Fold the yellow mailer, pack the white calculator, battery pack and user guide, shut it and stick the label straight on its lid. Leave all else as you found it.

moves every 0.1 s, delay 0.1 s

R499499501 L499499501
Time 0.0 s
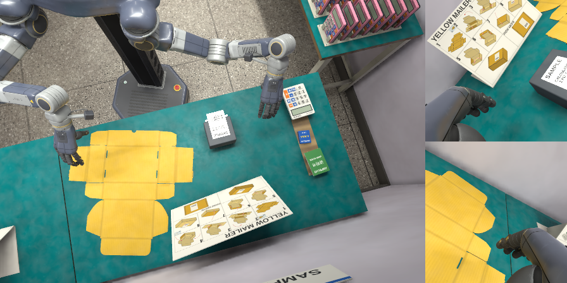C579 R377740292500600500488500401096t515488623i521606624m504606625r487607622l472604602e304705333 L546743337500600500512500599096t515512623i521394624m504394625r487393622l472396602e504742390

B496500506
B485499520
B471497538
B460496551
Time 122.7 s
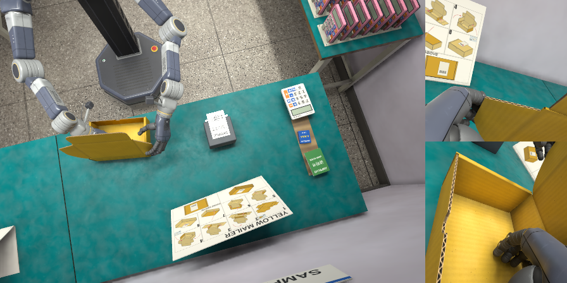C579 R388786306500600499591500459070t515505625i521589625m504589625r487590622l472591608e312744372 L431751299424554463455498589071t515496624i521411625m504411625r487409622l472409608e457746415

L496503510500484501500
L495504512500484501500r500502499
Rt500503500 L493504515500488500500
L493504517501493499500e501510511
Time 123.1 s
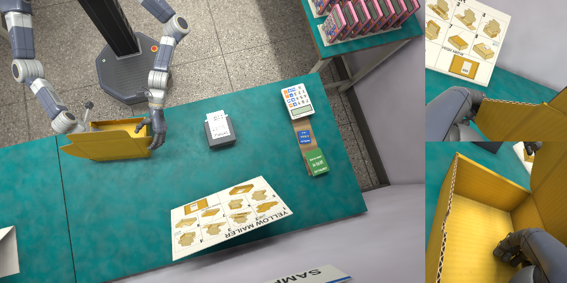C579 R388786306500600499591499459070t515505625i521589625m504589625r487590622l472591608e312745372 L429753303435553446435499576071t515496624i521411625m504411625r487409621l472409608e459752423

Rm499505501 L492503516502497498500
L489503515502500496500r500503500
Rt500503500 L490501511502500496500
L495500506501500498500r500504501
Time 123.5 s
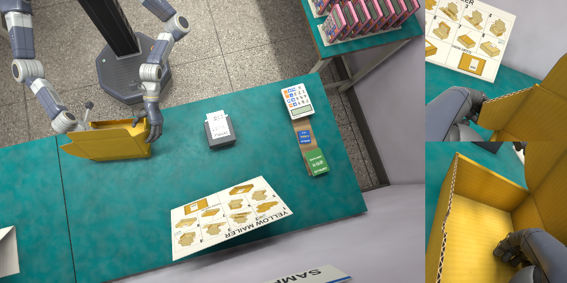C579 R388786306500600499591499459070t515505624i521589625m504589625r487590622l472591608e312745372 L426754310439557444432500574072t515496624i521410625m504409625r487409621l472409608e460756427

Rt500503500 Lm500502500
Rm499506502 L499500500
Li500502501m500503500r501503500
Rt500502500
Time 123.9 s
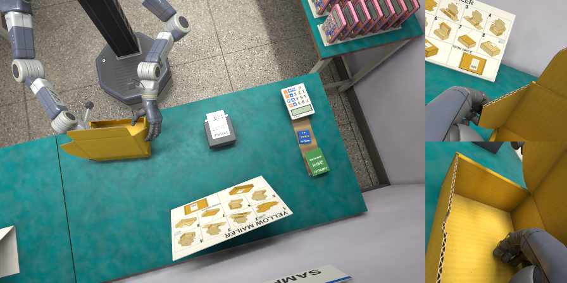C579 R388786306500600499591499459070t515505624i521589625m504589625r487590622l472591608e312744372 L425754311440558444432500573072t515496624i521410625m504409625r487410622l472409608e460757428

L493498503501505499500
L485496507501511496500
L478495506501515494500i500503500m500503500r500501500
L473494500501515494500r500498500
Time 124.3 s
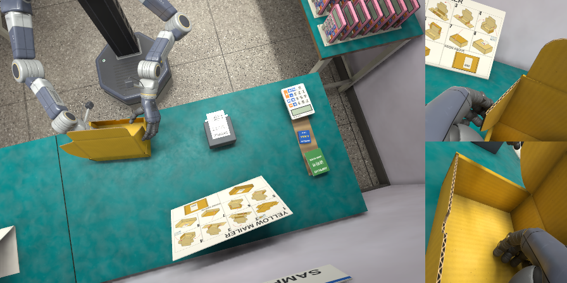C579 R388786306500600499591499459070t515504624i521589625m504588625r487590622l472591608e312745372 L421753313437562453442502581073t515496624i520406625m504412625r488413622l472409608e461754427

Rm500507501 L472494492500512496500i501508500m500500499e499484483
L473496485499510498500i502509500m500499500
Rt501503501m500507502 L479499480498508498500i502506500m500498500
Rm500507502 L485500477498506499500
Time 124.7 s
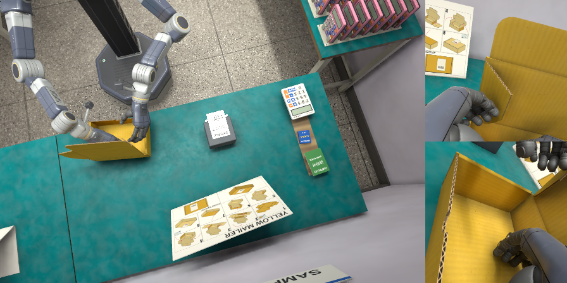C579 R388786306500600499591499459070t515505624i521589625m504589625r487590622l472591608e312745372 L411752309434564462454505588069t515496624i520414625m504412625r488411622l472409608e460750422

L491500475499504500500i501500500
L497500475499503500500i501498500
Rt500501500 L499500492i500496500
L499500518e510506513
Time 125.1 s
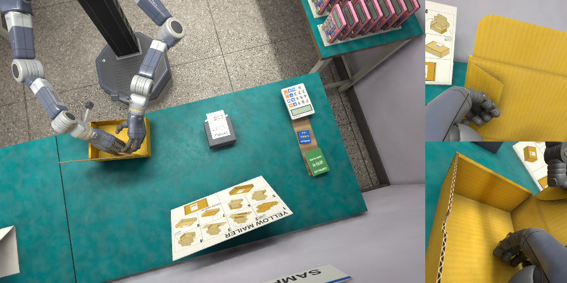C579 R387786306500600499591500459069t515505625i521589625m504589625r487590622l472591608e312744372 L408752300432564464459507591068t515496624i522414625m504411625r488411622l472409608e455745414

R498512502m499507501 L500501537501502498500i499497500e517510523
Rt500501500 L502502543503506494500e518507524
L502503538505509491500e516499518
L502503530506512489500
